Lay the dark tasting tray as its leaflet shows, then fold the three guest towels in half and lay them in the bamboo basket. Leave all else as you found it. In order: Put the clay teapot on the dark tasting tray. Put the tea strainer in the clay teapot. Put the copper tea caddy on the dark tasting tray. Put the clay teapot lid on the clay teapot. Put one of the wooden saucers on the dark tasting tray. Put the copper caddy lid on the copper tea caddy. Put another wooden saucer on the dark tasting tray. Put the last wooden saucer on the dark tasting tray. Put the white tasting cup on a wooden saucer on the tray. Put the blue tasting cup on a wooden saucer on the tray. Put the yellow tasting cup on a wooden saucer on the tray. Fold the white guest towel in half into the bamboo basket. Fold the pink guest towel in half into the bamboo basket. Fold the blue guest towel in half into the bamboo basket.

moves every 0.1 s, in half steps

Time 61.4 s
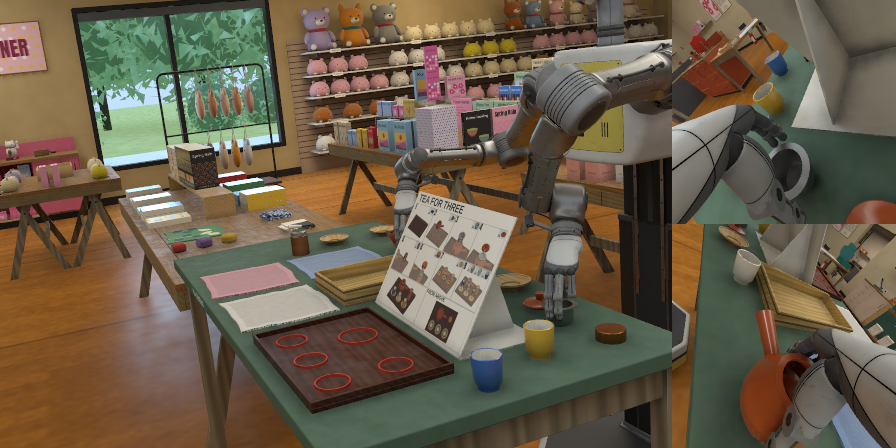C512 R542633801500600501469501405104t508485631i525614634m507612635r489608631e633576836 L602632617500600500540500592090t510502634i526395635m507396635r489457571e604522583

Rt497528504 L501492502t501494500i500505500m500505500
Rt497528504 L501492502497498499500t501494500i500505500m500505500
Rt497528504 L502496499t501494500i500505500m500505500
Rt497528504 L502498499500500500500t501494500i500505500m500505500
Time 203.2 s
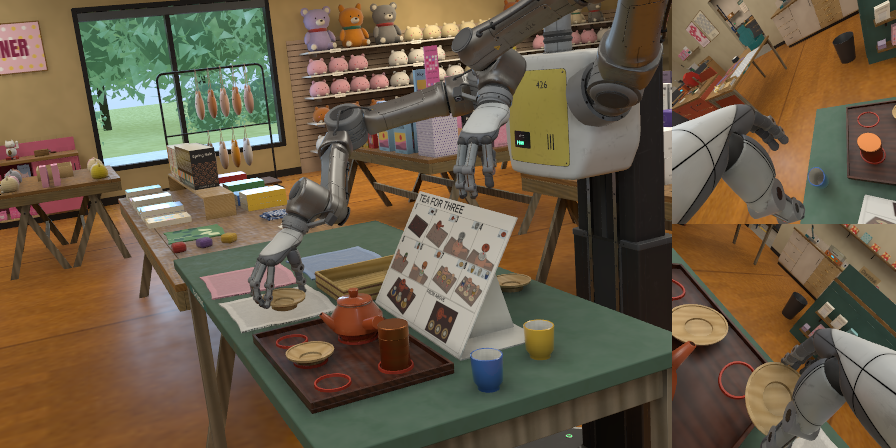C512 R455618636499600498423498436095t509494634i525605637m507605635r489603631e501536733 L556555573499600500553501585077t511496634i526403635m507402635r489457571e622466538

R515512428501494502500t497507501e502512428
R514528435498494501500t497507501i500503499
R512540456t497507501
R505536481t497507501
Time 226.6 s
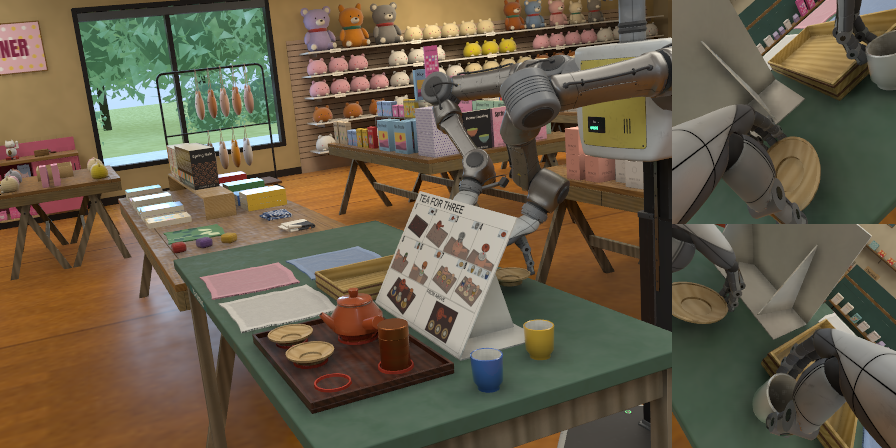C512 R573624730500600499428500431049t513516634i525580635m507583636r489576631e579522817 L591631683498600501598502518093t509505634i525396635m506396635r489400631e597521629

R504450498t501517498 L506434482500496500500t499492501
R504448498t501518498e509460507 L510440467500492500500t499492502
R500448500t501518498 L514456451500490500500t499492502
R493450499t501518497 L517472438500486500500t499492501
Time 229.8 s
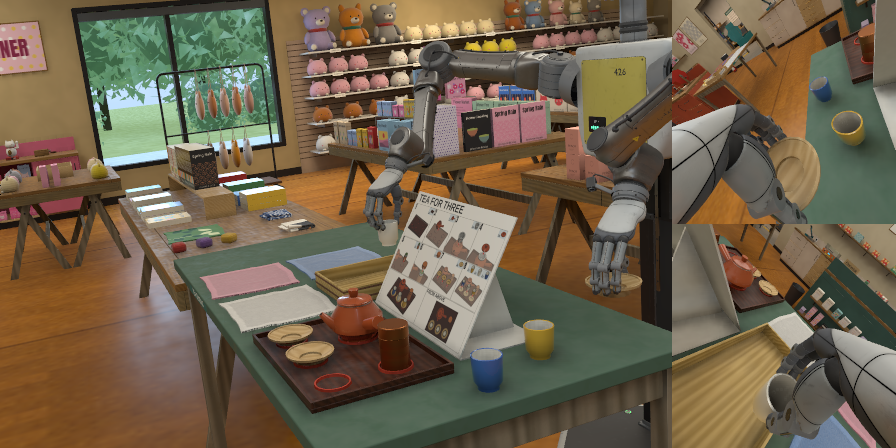C512 R522604735499600500423499436049t513516634i525580635m507583636r489576631e577501813 L615606570498600499561502579093t509506633i525396635m506396635r489400631e677493552

R503498501t500518497 L513494440500492500500t497492501e553508492
Rt500517497 L512494456500494500500t497492501r500502500
Rt500517497 L507496475498496501500t497492501
Rt500517497 L502498490t497492501
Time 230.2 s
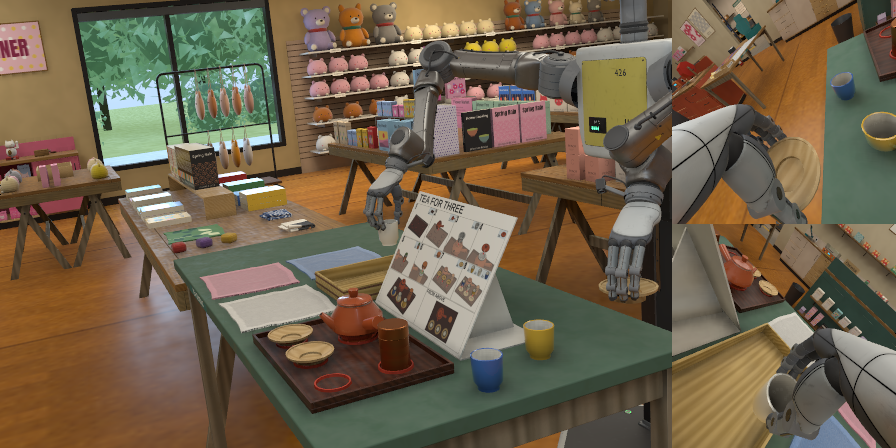C512 R522604735499600500423499436049t513516634i525580635m507583636r489576631e577501813 L617605560498600499557502582093t509506633i525396635m506396635r489400631e686493550

Rt500518498 Lt497492501m501503500
Rt500518498 Lt497492501
Rt500518498 Lt497492501
Rt500518497 Lt497492501
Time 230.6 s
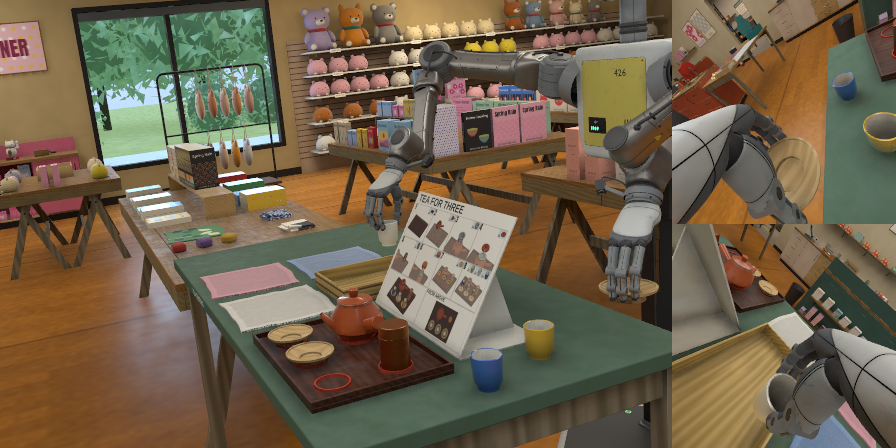C512 R522604735499600500423499436049t513516634i525580635m507583636r489576631e577501813 L616605560498600498557503582093t509506633i525396635m507396635r489400631e686493550

Rt500518497 Lt497492501
Rt500518497 L502498504t497492501
Rt500517497 Lt497492501
Rt500517497 Lt497492501i500504501m500503500
Rt500517497 L503498501t497492501
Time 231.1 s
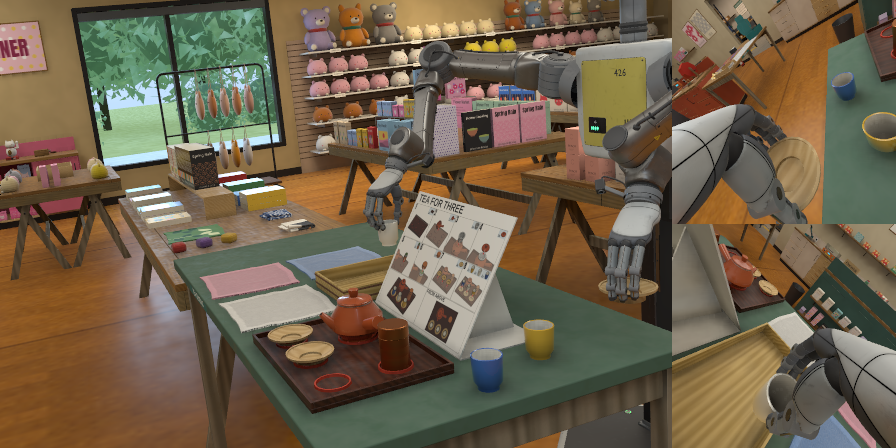C512 R522604735499600500423499436049t513516634i525580635m507583636r489576631e577501813 L616605560498600498557503582093t509506633i525396635m507396635r489400631e686493550

Rt500518497 Lt497492501
Rt500518497 Lt497492501
Rt500518497 Lt497492501 B505500500
Rt500517497 Lt497492501 B513501500
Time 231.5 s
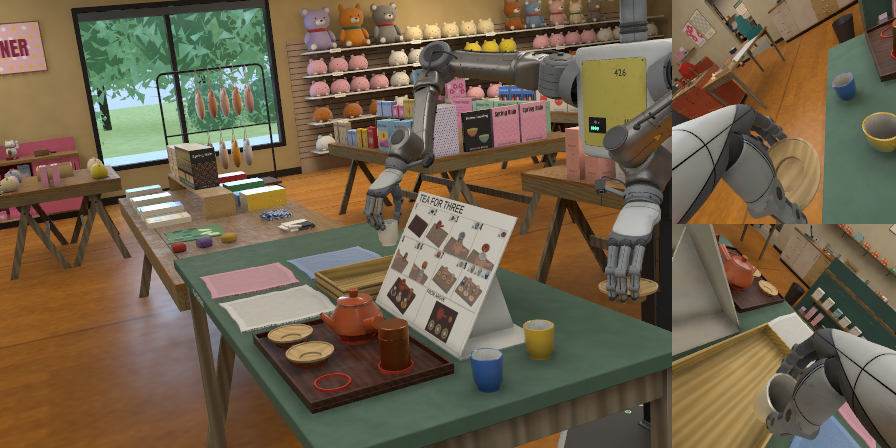C512 R522604735499600500423499436049t513516634i525580635m507583636r489576631e577501812 L616604560498600498557503582093t509506633i525397636m507396635r489400631e685493550

Rt500517497 Lt497492501 B523502500
Rt500517497 L495502498502500499500t497492501 B532503500
Rt500518498 L497502497t497492501 B540503500
Rt500518498 Lt497492501 B546504500
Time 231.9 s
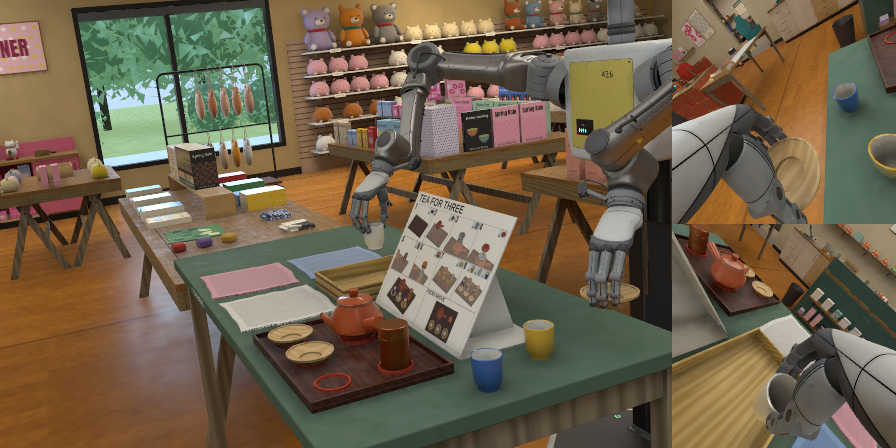C512 R509605729499600500423499436049t513516634i525580635m507583636r489576631e564501806 L604605554498600499557502582093t509506633i525397636m507396635r489400631e673494544

Rt500518498 Lt497492501 B549504500
Rt500518497 Lt497492501m499503500 B552504500
Rt500518497 Lt497492501 B552504500
Rt500518497 Lt497492501 B551505500
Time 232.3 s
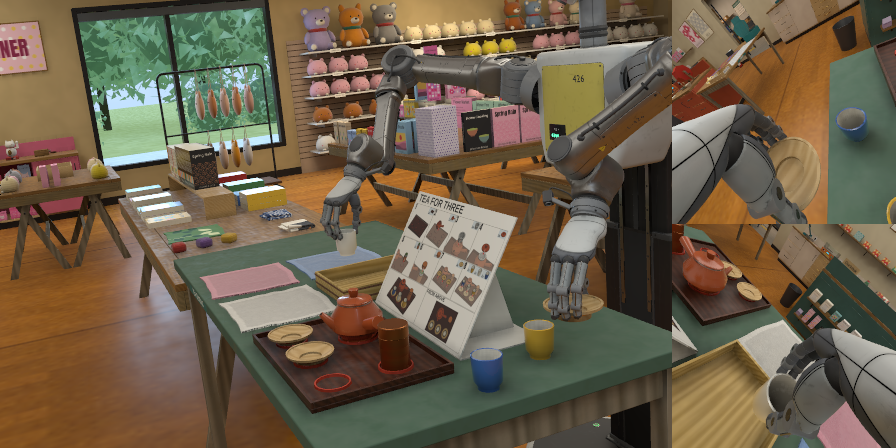C512 R492604720499600500423499436049t513516634i525580635m507583636r489576631e545501797 L587605546498600499557502582093t509506633i525397636m507396635r489400631e654493535

Rt500517497 Lt497492501 B548504500
Rt500517497 Lt497492501 B543503500
Rt500517497 Lt497492501 B536503500
Rt500518497 Lt497492501 B529503500
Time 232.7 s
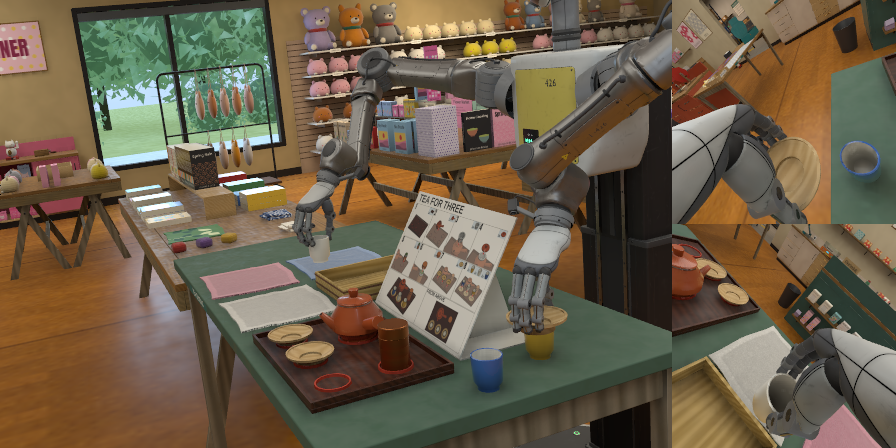C512 R473605710500600500423500436049t513516634i525580635m507583636r489576631e529501789 L567605536498600499557502582093t509506633i525397636m506396635r489400631e637493526

Rt500518497 Lt497492501 B519502500
Rt500518497 Lt497492501 B510501500
Rt500517497 Lt497492501
Rt500517497 Lt497492501
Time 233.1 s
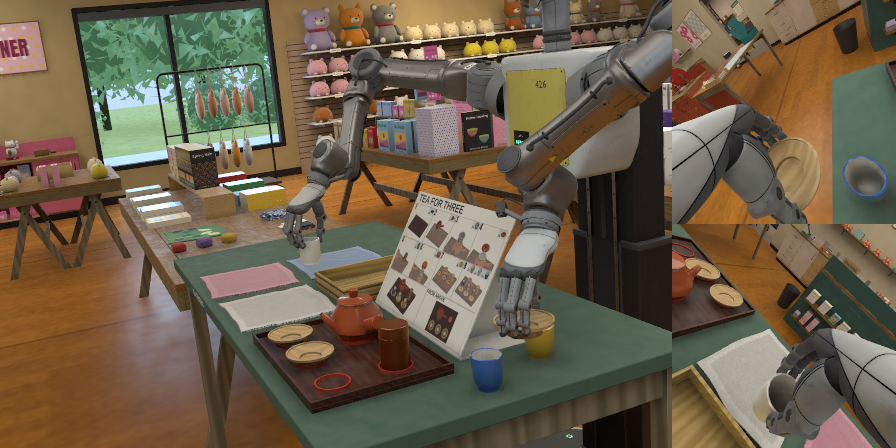C512 R468604708499600500423499436049t513516634i525580635m507583636r489576631e524501786 L563605533498600499557502582093t509506633i525397636m506396635r489400631e633493524

Rt500517497 Lt497492501
Rt500518497 Lt497492501m501503500
Rt500518498 Lt497492501i499503500
Rt500517498i498491499 Lt497492501
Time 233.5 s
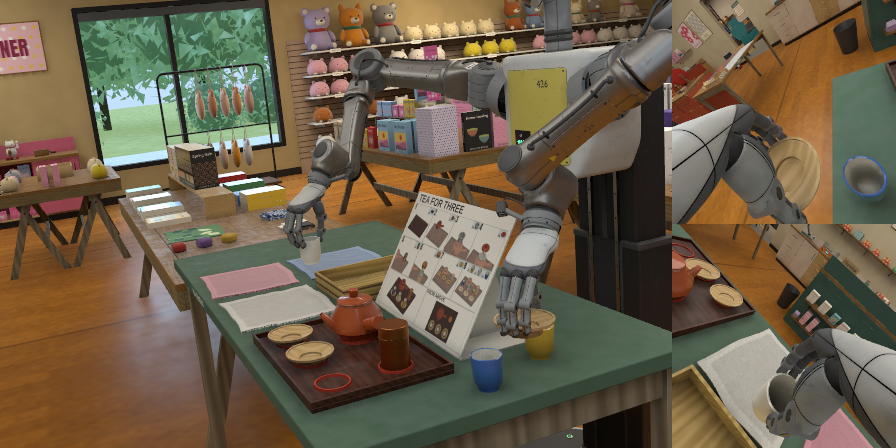C512 R468604708499600500423499436049t513516634i525580635m507583636r489576631e524501786 L563605533498600499557502582093t509506633i525397636m507396635r489400631e632493524

Rt500517498m500493498 Lt497492501
Rt500518497 Lt497492501
Rt500518497 Lt497492501
Rt500518497 Lt497492501
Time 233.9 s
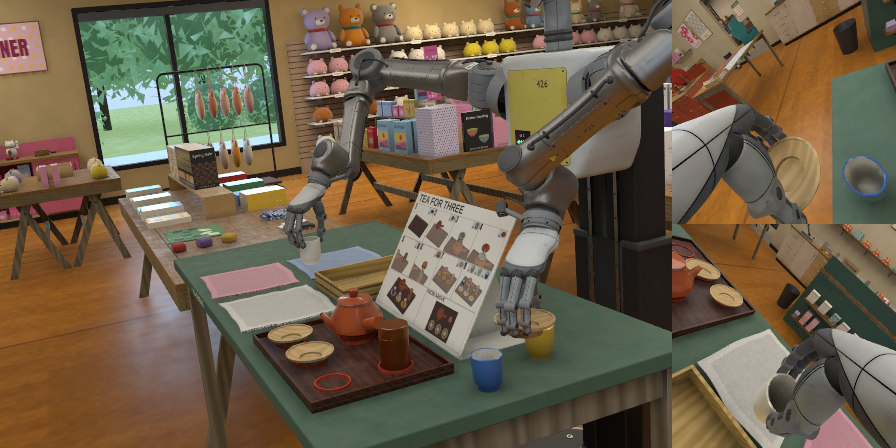C512 R468604708499600500423499436049t513516634i524580636m507583635r489576631e524501786 L563605534498600499557502582093t509506633i525396635m507396635r489400631e632493524

Rt500518497 L488498503500502500500t497492501
Rt499518497 L472498506500504500500t497492501m499503501
Rt499517497 L453498507500504500500t497492501
Rt499517497 L440498508500506500500t497492501
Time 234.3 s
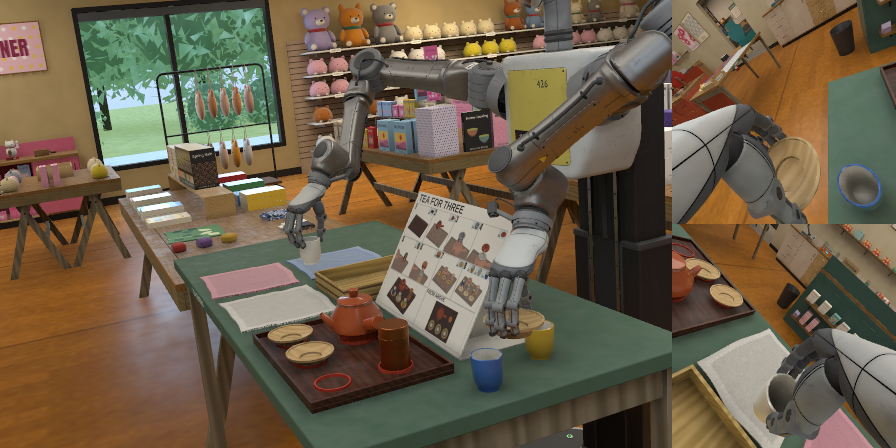C512 R468604708499600500423499436049t513516634i524580636m507583635r489576631e524501786 L559605534498600499559502581093t509506633i525396635m507396635r489400631e627494524

Rt499518497 L435498510500508500500t497492501m500503500
Rt499518497 L432498509498508501500t497492501
Rt499518497 L434498509499508503500t497492501e436502514
Rt499518497 L435498510501508502500t497492501
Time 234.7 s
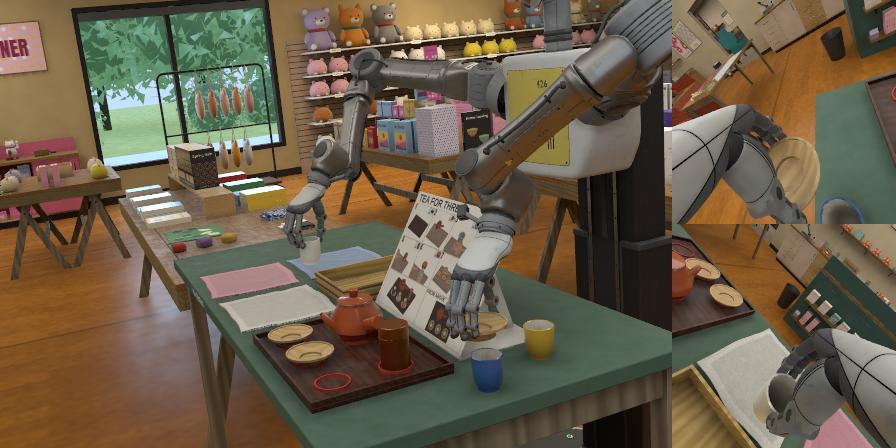C512 R468604708499600500423499436049t513516634i524580636m507583635r489576631e524501786 L542605536498600499563502577093t509506633i525396635m506396636r489400631e615494527

Rt499518497 L435498510500508500500t497492501
Rt499518497 L432498509498508501500t497492501
Rt499518497 L432496509499508503500t497492501
Rt499518497 L434496509501508502500t497492501
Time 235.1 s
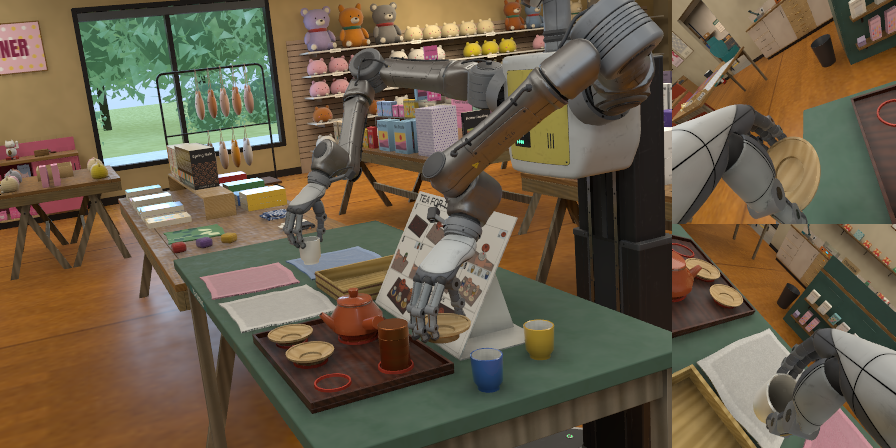C512 R468604708499600500423499436049t513516634i524580636m507583635r489576631e524501786 L527605539498600499568502573093t509506633i525396635m506396636r489400631e603495530

Rt499518497 L436498508501506502500t497492501
Rt499518497 L435498510499506503500t497492501
Rt499518497 L434498513498508501500t497492501
Rt499518497 L435500515500508500500t497492501
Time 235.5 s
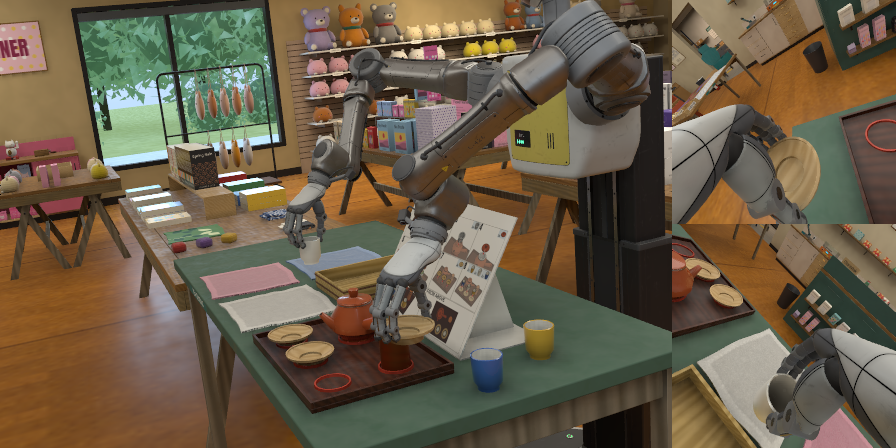C512 R468604708499600500423499436049t513516634i524580636m507583635r489576631e524501786 L514605540498600499571502570093t509506633i525396635m506396636r489400631e593497534

Rt499518497 L437502520501508502500t497492501
Rt499518497 L440504528499508503500t497492501e446514532
Rt498518497i500491498 L446508536499508503500t497492501
Rt498518497 L452510545499508503500t497492501
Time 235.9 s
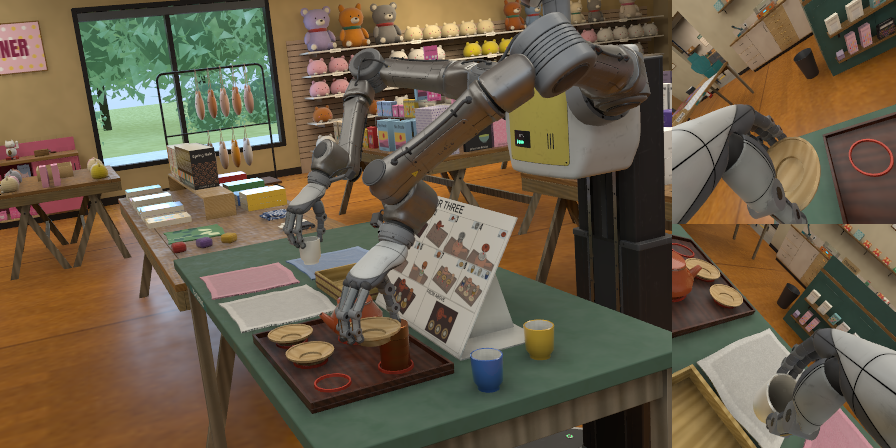C512 R468605708499600500423499436049t513516634i524580636m507583635r489576631e524501786 L498606547498600499576502565093t509506633i525396635m506396636r489400631e582500541

Rt498518497 L455512548501508502500t497492501
Rt498517497 L455512548500510500500t497492501
Rt498517497 L456514549500510500500t496492501
Rt498518497 L458516549501508502500t496492501
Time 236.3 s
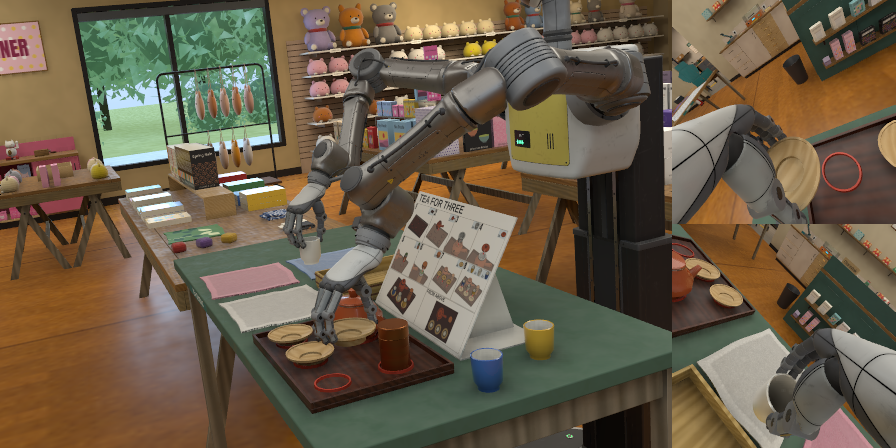C512 R468604708499600500423499436049t513516634i525579635m507583635r489576631e524501786 L488610557499600499580502560093t509506633i525396635m506396636r489400631e573505547

Rt498518498r501498500 L462524544499506503500t496492501
Rt498518498 L467536540499506503500t496492501
Rt498518497 L476548530t496492501
Rt498518497 L486558517501504502500t496492501
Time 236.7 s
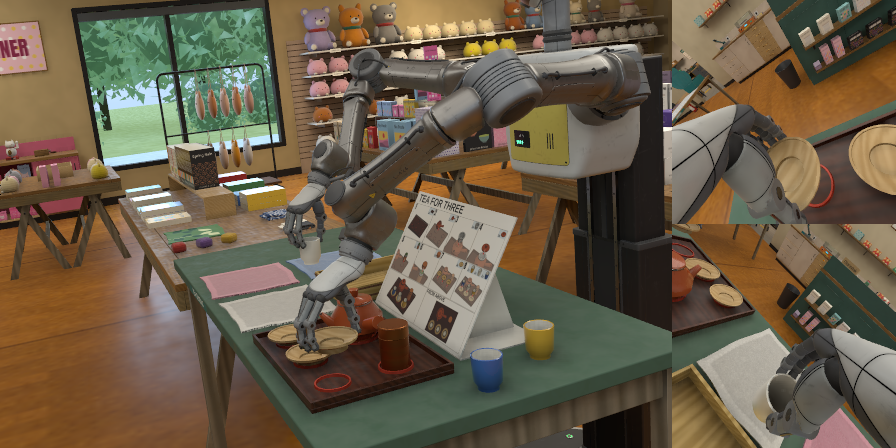C512 R468605708499600500423499436049t513516634i525579635m507583635r490576631e524501786 L480618566498600499582502557093t509506633i525397635m506396636r489400631e566513554

Rt498518497r500498499 L496550506t496492501m501502500
Rt498518497 L503536501t496492501
Rt498518497 L504518498t496492501
Rt498518497r500499500 L504508500t496492501
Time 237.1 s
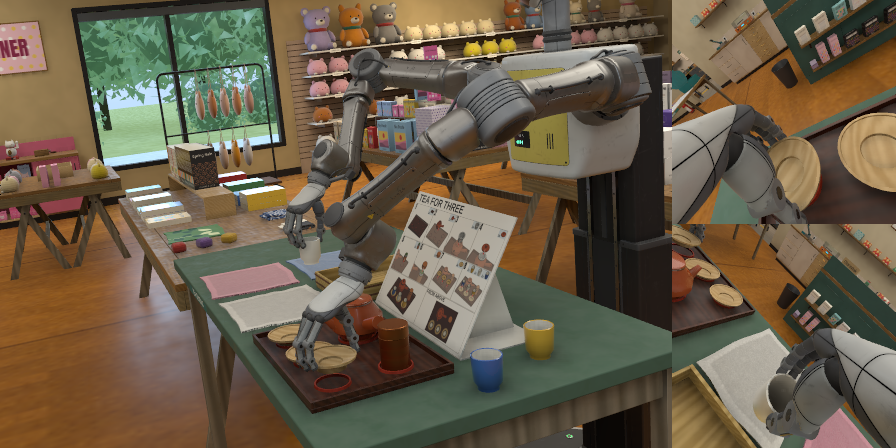C512 R468604708499600500423499436049t513516634i525579635m507582635r490576631e524501786 L479626567498600499583502556093t509506634i525397635m507396636r489400631e564519556

Rt499518497 Lt496492501
Rt499518497 Lt496492501m500502500
Rt499518497 Lt496492501
Rt499518497 Lt496492501
Rt499518497 L504496498t496492501
Rt499518497 L503496497t496492501
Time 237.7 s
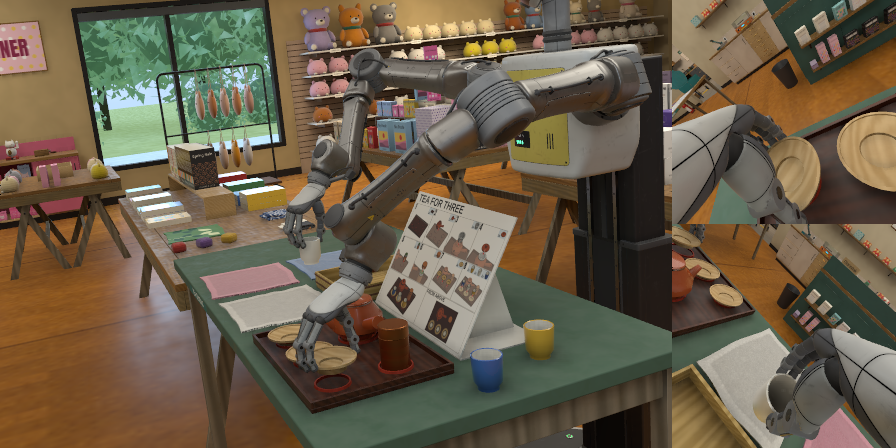C512 R468605708499600499423499436049t513516634i525579635m507583635r490576631e524501786 L479626567497600499583503556093t509506634i525397635m507396636r489400631e564519556

Rt499518497 Lt496492501
Rt499518497 Lt496492501
Rt499518497 Lt496492501
Rt499518497 Lt496492501
Rt499518497 L504500498t496492501m499502500
Rt499518497 L504504498499500498500t496492501
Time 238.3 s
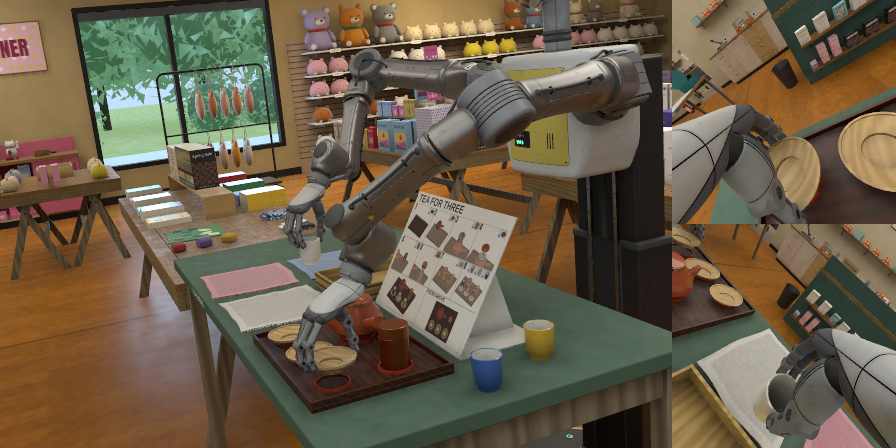C512 R468605708499600499423499436049t513516634i525579635m507583635r490576631e524501786 L479627566497600499583503556093t509506634i525397635m507396636r489400631e564520556

Rt499518497 L504510500497500499500t496492501
Rt499518497 L504516500496500500500t496492501
Rt499518497 L502518499496500500500t496492501i500504501
Rt499518497i498492499 L502514499t496492501
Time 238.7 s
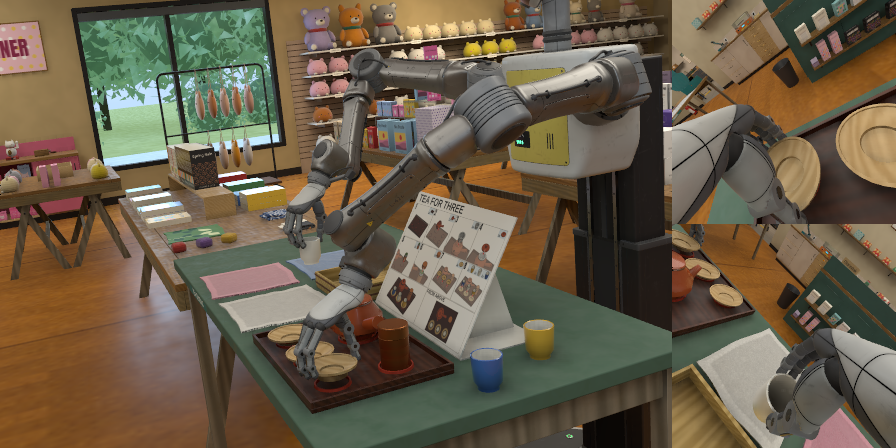C512 R468605708499600499423499436049t513516634i525579635m507583635r490576631e524501786 L479630566498600497583503556093t509506634i525396635m506396636r489400631e563522558

Rt499518497 L504508500t496492501
Rt499518497 L504502500498500501500t496492501
Rt499518497r500498499 Lt496492501
Rt499518497 Lt496492501
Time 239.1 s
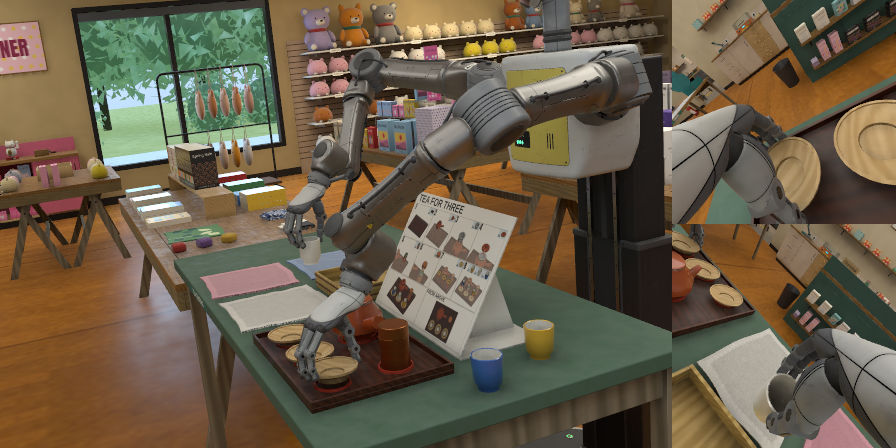C512 R468604708499600500423499436049t513516634i524580636m507583635r489576631e524501786 L479631567498600496583504555093t509506634i525397636m506396636r489400631e562523558

Rt499518497 Lt496492501
Rt499518497r500499500 Lt496492501
Rt499518497 L504500498t496492501m501502500
Rt499518497 L504502498t496492501
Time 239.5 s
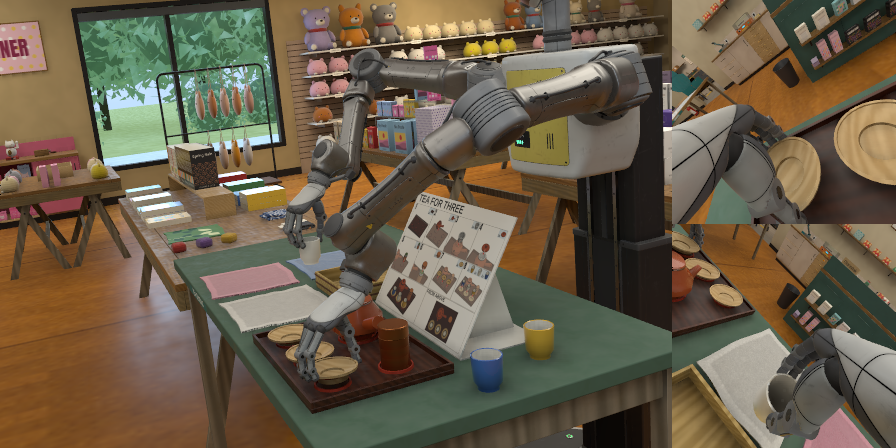C512 R468605708499600499423499436049t513516634i524580636m507583635r489576631e524501786 L479631566498600495583504555093t509506634i525397636m507396636r489400631e562523559

Rt499518497 L504504498t496492501
Rt499518497 Lt496492501
Rt499518497 L502502499t496492501
Rt499518497 L502502499t496492501
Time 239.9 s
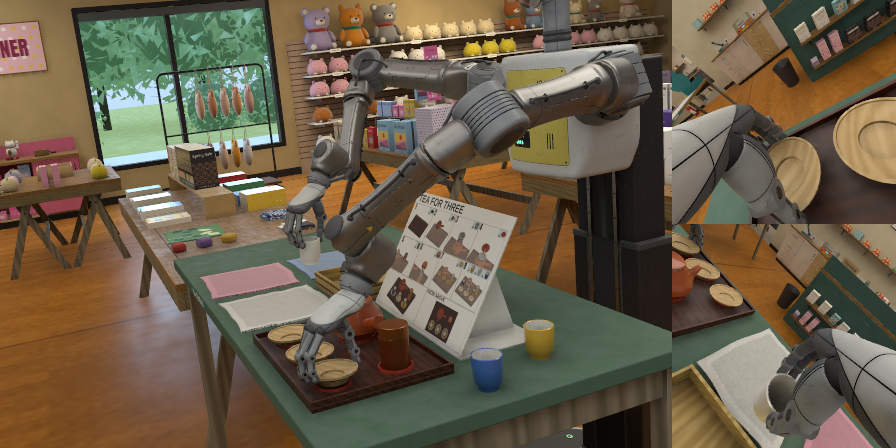C512 R468605708499600499423499436049t513516634i524580636m507583635r489576631e524501786 L479632566498600495583504555093t509506634i525397636m507396636r489400631e562524559

Rt499518497 L504502500t496492501
Rt498518497 L504502500t496492501
Rt498518497 L504502498t496492501
Rt498518497 L504502498t497492501m499502500
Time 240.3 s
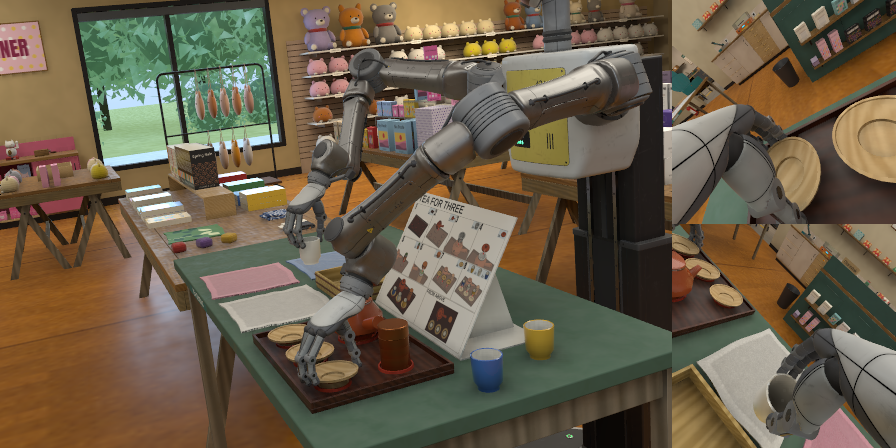C512 R468605708499600499423499436049t513516634i524580636m507583635r489576631e524501786 L479633566498600495583504556093t509506634i525397636m507396636r489400631e562524559

Rt498518497 L504502500t497492501
Rt498518497 L503502501t497492501
Rt498518497 Lt497492501
Rt498518497 Lt497492501
Rt498518497i500491498 Lt497492501
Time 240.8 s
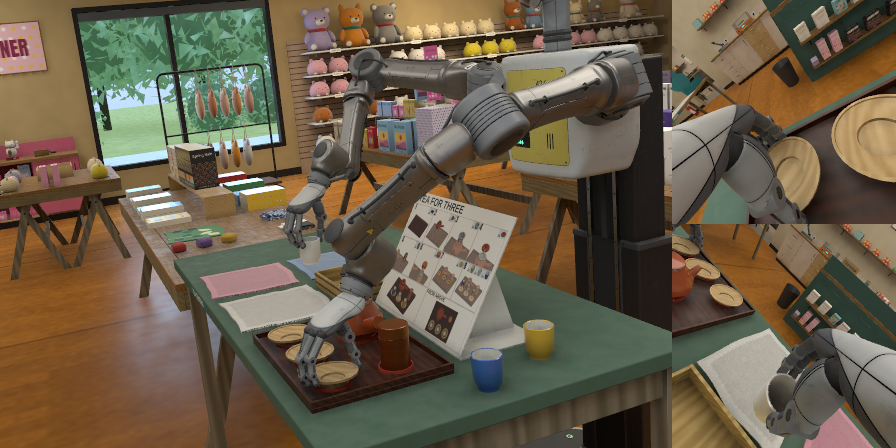C512 R468604708499600499423499436049t513516634i524580636m507583635r489576631e524501786 L479634566498600495583504555093t509506634i525397636m506396636r489400631e562525559

Rt498518497 Lt497492501
Rt498518497 Lt498495501i499502501
Rt498518497 Lt499499500i500501500m500501500r500501500
Rt498518497 Lt500501500i500499500m500499500r500499500
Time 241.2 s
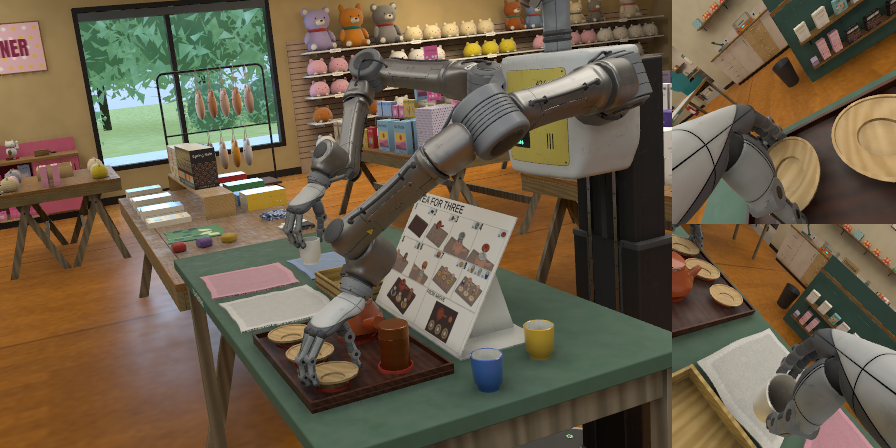C512 R468605708499600499423499436049t513516634i525579635m507583635r489576631e524501786 L479634566498600495583504555094t509506634i525396636m506396636r489400631e562525559

Rt498518497
Rt498518497 Lt500501500i500499500m500498500r500498500
Rt498518497 Li500499500
Rt498518497 Lt500503499i500496500m500496500r500496500
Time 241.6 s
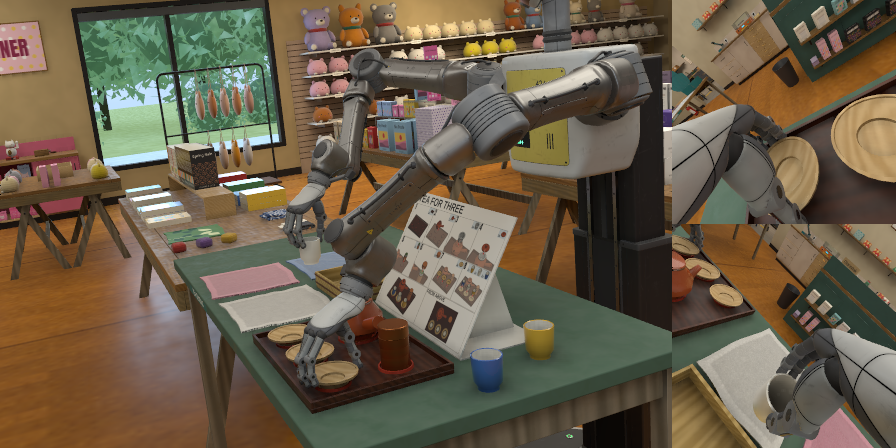C512 R468605708499600499423499436049t513516634i525579635m507583635r489576631e524501786 L479634566498600495583504555098t509508633i525394636m506394636r489398631e562525559

Rt498518497 Lt499506498i500491499m500492499r500491500
Rt498518497 Li500491497m500491498r500487499
Rt498518497 Lr500489499
Rt498518497 Lt500501500i500498499r500494499
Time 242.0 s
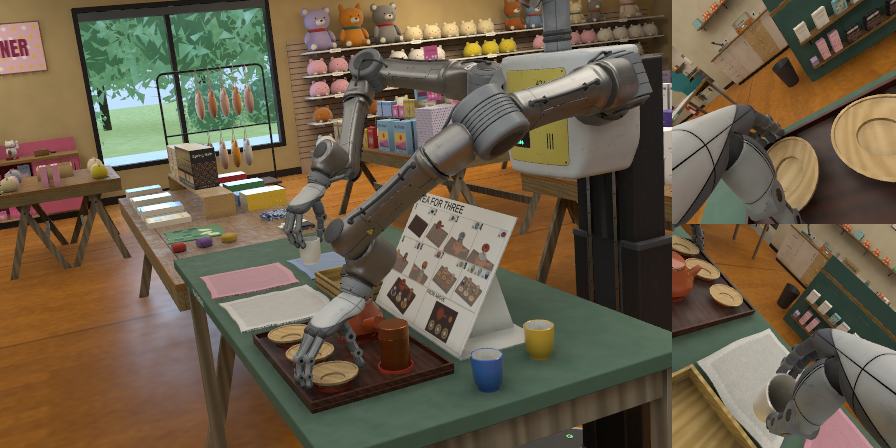C512 R468605708499600499423499436049t513516634i525579635m507583635r489576631e524501786 L479634566498600495583504555104t508514631i525385633m506385634r489385630e562525559

Rt498518497
Rt498518497
Rt498518497
Rt498518497
Rt498518497
Rt498518497
Rt498518497
Rt498518497
R500496496t498518497 L504492498
R493496483t498518497 L504470498502500499500
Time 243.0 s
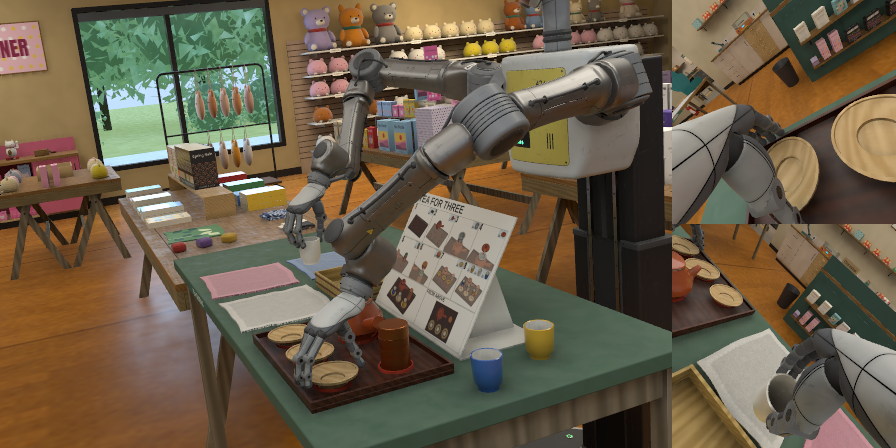C512 R468604708500600499423499436049t513516634i525579635m507583635r489576631e524501786 L479634566498600495583504555104t508514632i525385633m506384634r489384630e562525559

R484496468t498518497 L504446498504500498500
R478494453500502500500t498518497 L503424497504500500500
R473494446t498518497i498492499 L507414497504500500500e513442484
R470494445501502502500t498518497 L519412488504498498500
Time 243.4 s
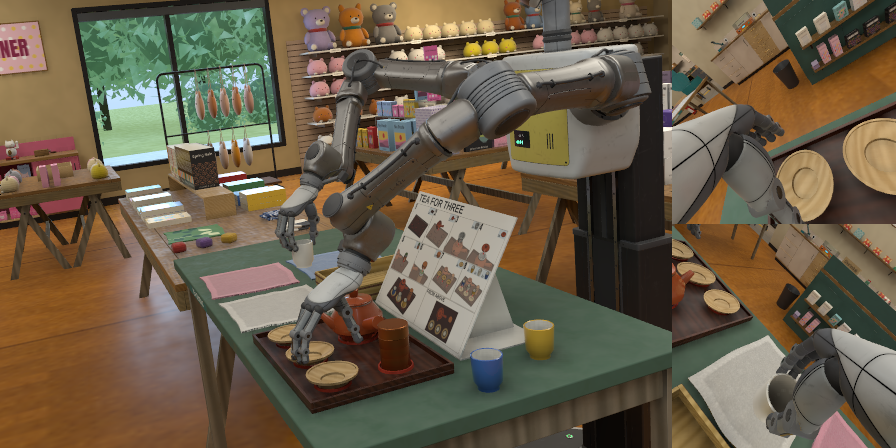C512 R463604699500600499423500437049t513516634i525579635m507583635r489576631e518501778 L480619566498600498583503556104t508514632i525385633m506384634r489384630e565514555

R470494445501502502500t498518497 L535422476504500498500
R471494443t498518497 L556446463504500498500
R473494442501502502500t498518497i499491498 L571466452
R473494442t498518497 L577480447
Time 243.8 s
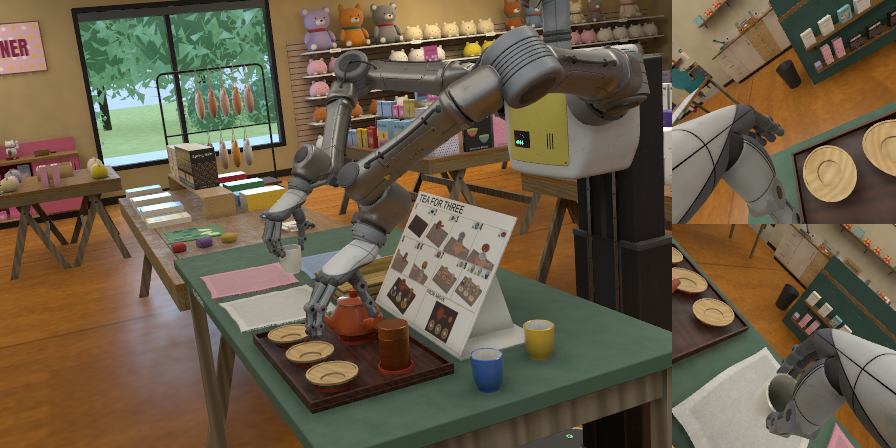C512 R456604688500600500422500438049t513516634i524580636m507583635r489576631e511501767 L490607559498600500583501556104t508514632i525385633m506384634r489384630e575502546

R474494444t498518497e472500436 L579484446
R477496442498502501500t498518497e474500435 L580486448
R485494439t498518497 L578484449
R491494439501502502500t498518497 L578486449
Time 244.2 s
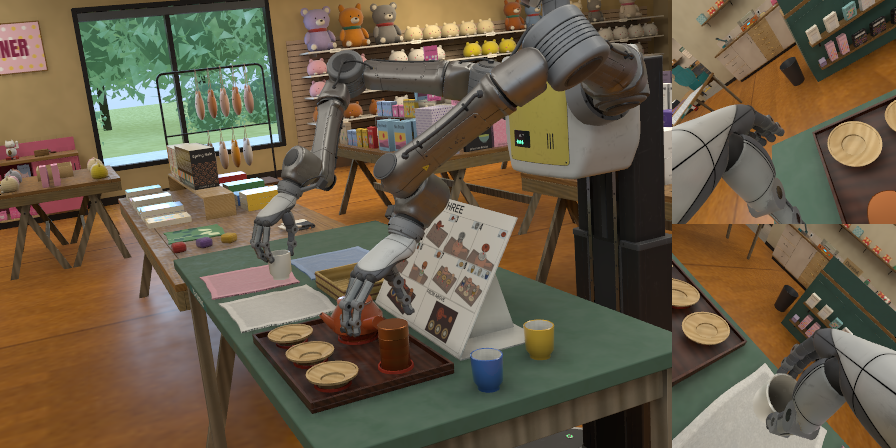C512 R450603675500600499421500438049t513516634i524580635m507583635r489576631e506501754 L506604548498600500583501556104t508514632i525385633m506384634r489384630e590497536

R497496438501504502500t498518497 L582488454
R504496437t498518497 L587490469
R506496439t498518497 L589496490
R508498438501502502500t498518497 L588504512e551496482
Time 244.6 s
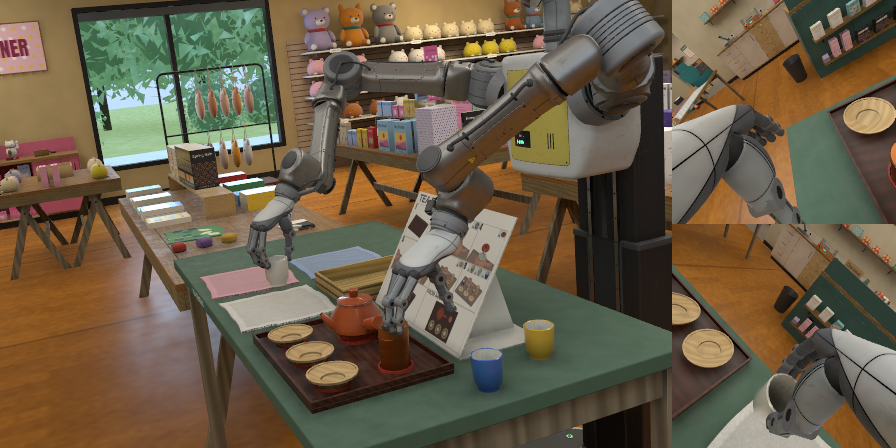C512 R450603661500600500420500440049t513516634i524580635m507583635r489576631e503502743 L524602541498600500583501556104t508514632i525385633m506384634r489384630e607494529

R506498439t498518497 L585510531e540498487
R506498439498502501500t498518497 L582514539e533502490
R506498439498502501500t498518497 L580520540
R508498438t498518497e496504434 L576532539
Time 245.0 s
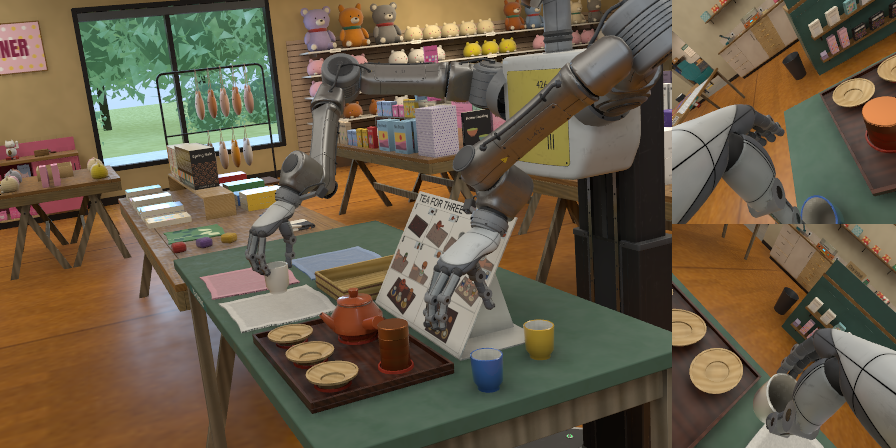C512 R451603647500600500419500441049t513516634i524580635m507583635r489576631e501503731 L541605548498600500583501556104t508514632i525385633m506384634r489384630e616495526

R508496438501502502500t498518497 L562542532
R508496438t498518497 L534542518
R513498438500502500500t498518497 L509534507
R516498441t498518497 L502516504
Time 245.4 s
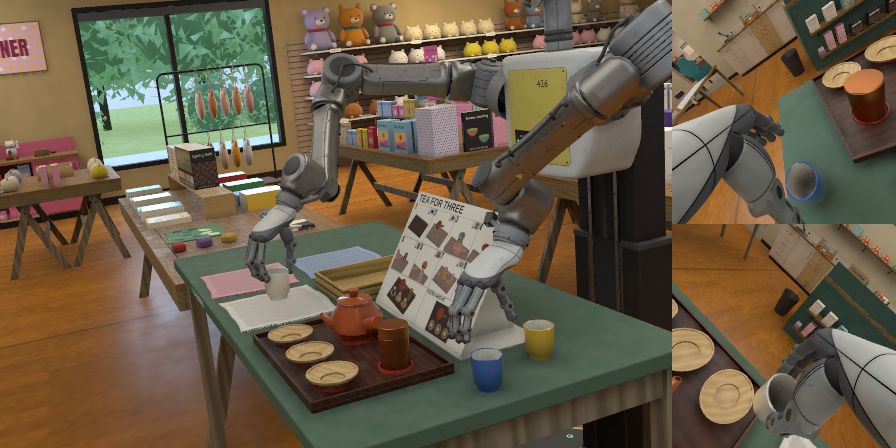C512 R453603633500600500418500442049t513516634i524580635m507583635r489576631e501504718 L550614551499600500583501556104t508514632i525385633m506384634r489384630e616501525

R519498444498502501500t498518497 L502502504
R524496444t498518497m499493499e507508445
R526496443t497518497e509506440
R526496443501502502500t497518497e512506441
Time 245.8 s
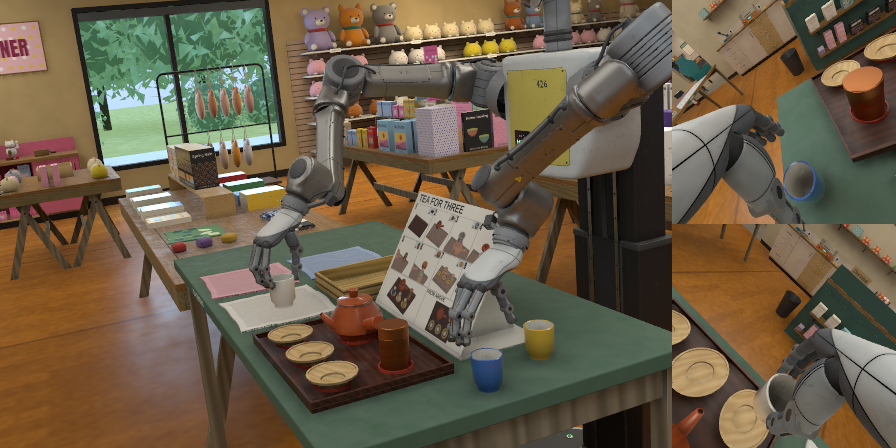C512 R457603620500600500418500443049t513516634i524580635m506583636r489576631e502504707 L550614552499600500583501556104t508514632i525385633m506384634r489384630e616501525

R527498445t497518497e511512445
R528498444t497518497e513512449
R528498444t497518497e515512444
R527498445t497518497e518510445
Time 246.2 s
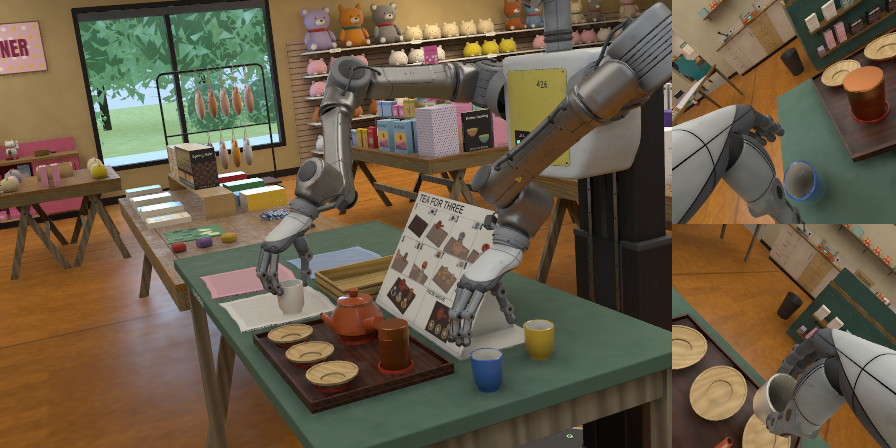C512 R461603609499600500417500444049t513516634i524580635m506583636r489576631e505506696 L550614551499600500583501556104t508514632i525385633m506384634r489384630e616501525

R527500447t497518497e518516445
R525508448t497518497i500492499e519522448
R523520453t497518497e518534446
R518534466498502501500t497518497e516540461
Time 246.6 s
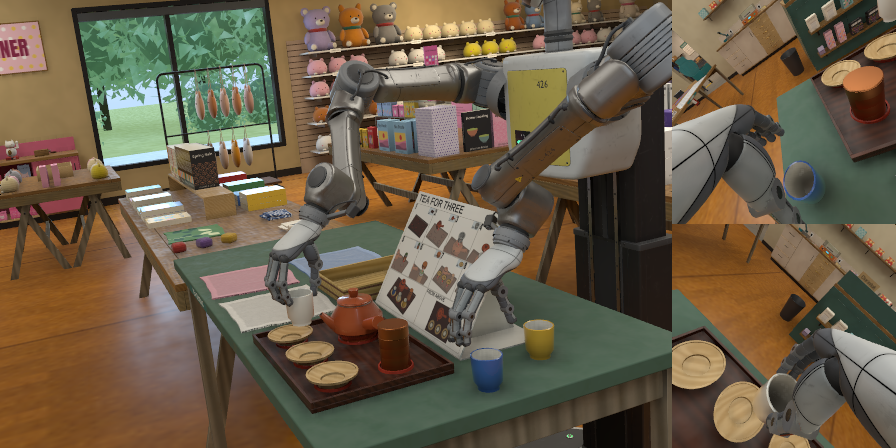C512 R467606595500600500417500444049t513516634i525580636m506583636r489576631e509509685 L550614551499600500583501556104t508514632i525385633m506384634r489384630e616501525

R511542480t497517497
R506536493t497517497
R504524500t497517497
Rt497517497
